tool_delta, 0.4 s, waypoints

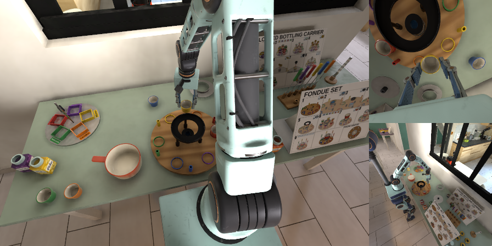R 8 620 536, 0 100 0, -99 0 12, 55. Base. Camera 751, 0 83 56, 100 0 0

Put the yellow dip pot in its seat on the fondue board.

R525572528500500486491 B500500500
